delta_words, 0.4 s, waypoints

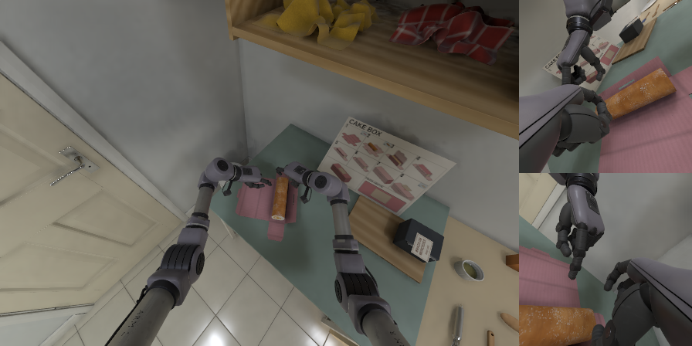R 123 672 403, -12 95 29, -69 -29 66, 33, tips 16 13 111, 24 79 112, 5 44 74, -11 40 66, -27 38 60. L -13 700 383, 19 97 13, -97 21 -14, 0, tips 32 -78 94, 26 -109 121, 5 -40 64, -11 -38 59, -27 -36 55. Base. Head 0 57. Camera 786, 0 84 54, 100 0 0

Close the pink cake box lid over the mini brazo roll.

R left 31 up 1 near 7 tipnear 4 ccw 14 tipright 2 open 1t500500500i500500500m500500499r500500499l500500500 L left 44 down 14 away 16 ccw 15 tipleft 3t500500501i500499500r500500500l500500500 B500500500 E500500
